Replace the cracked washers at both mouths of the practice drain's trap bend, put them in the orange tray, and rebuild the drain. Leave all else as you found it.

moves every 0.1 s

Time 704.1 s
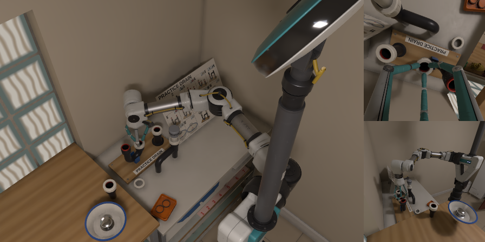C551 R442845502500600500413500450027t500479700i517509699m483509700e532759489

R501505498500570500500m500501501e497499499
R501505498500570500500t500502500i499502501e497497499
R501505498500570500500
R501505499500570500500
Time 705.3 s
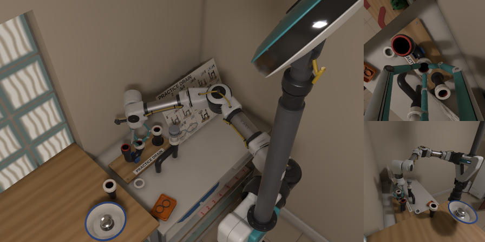C551 R442845503500600500540500592026t500481699i516511699m483511699e531754488

R500503498500567500500i503501501m499498501e497497498
R500499497500547500500
R500494497500525500500t500497500i504501501
R500493498
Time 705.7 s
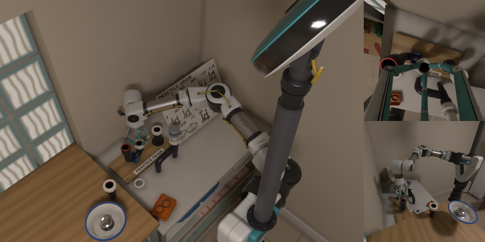C551 R442845502500600500585500552028t500479700i518511700m482510700e531752487

R500493499500499500500t500499500i501500500
R501495498500477500500t500501500i499499500m501501500
R500497498500455500500e499504500
R501499499500439500500
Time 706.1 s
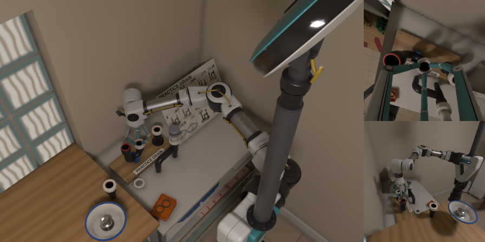C551 R442844502500600500572500569028t500479700i518511700m483510700e531752488

R500499499500433500500t500501500
R500499498500431500500e500509501
R500499498500431500500
R500498499500431500500e500506500
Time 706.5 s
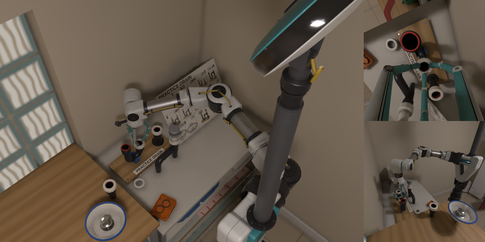C551 R442844502500600500499500600028t500480700i518511700m483510700e532754488

R501499498500431500500
R501500499500431500500
R500500498500431500500e499507500
R500499499500431500500
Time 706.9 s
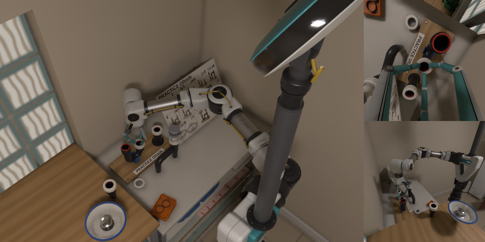C551 R442844502500600499425500566027t500480700i518511700m483510700e532756489

R500498499500431500500
R500498499500431500500e499504499
R501499499501431500500
R500499498501431500500
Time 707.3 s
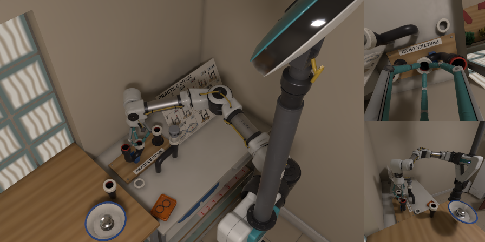C551 R442843503500600500401500489027t500480700i518511700m483510700e532757489

R500499498500431500500e500507500
R500499498500431500500
R500499499500431500500e500505500
R501499498500431500500
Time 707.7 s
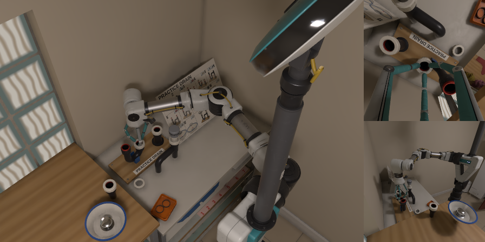C551 R442844502500600500441500419027t500480700i518511700m483510700e533759489

R500498498500431500500e498503499
R500499498500431500500
R500499499501431500500
R500499498501431500500e498503499
